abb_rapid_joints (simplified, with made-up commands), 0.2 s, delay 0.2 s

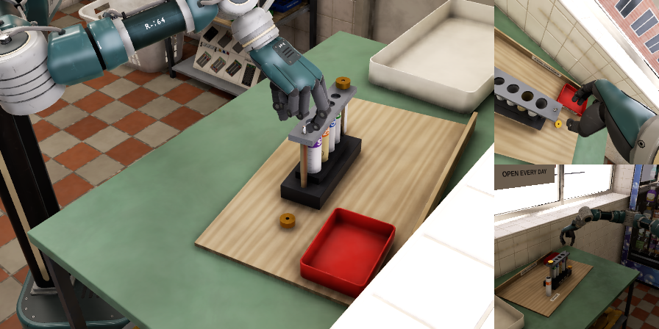R joints 82 69 -74 94 56 -79 58, 592 -412 211, -1 0 -100, 83 -55 -1, 37, tips 15 21 124, 23 73 125, 7 74 125, -10 40 66, -21 40 59. Torso joints 693. Base. Camera 530 -1219 748, -3 79 -61, 100 -1 -5
MoveAbsJ [82.2,68.9,-74.0,94.0,56.4,-79.5,58.4], v10, fine, tool0;
g_MoveTo 37.4;
Set_thumb [14.8,20.9,123.9];
Set_index [23.5,73.1,125.5];
Set_middle [6.6,73.6,125.1];
Set_ring [-9.9,40.0,65.8];
Set_little [-21.1,39.6,59.2];
Set_torso [693.2];
Set_base [0.0,0.0,0.0];

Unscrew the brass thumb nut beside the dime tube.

MoveAbsJ [85.6,55.0,-74.0,88.2,49.9,-96.6,77.2], v300, fine, tool0;
g_MoveTo 37.3;
Set_thumb [14.9,21.3,123.9];
Set_index [23.4,73.2,125.5];
Set_middle [6.5,72.9,125.1];
Set_ring [-9.9,39.9,65.7];
Set_little [-20.9,39.6,59.2];
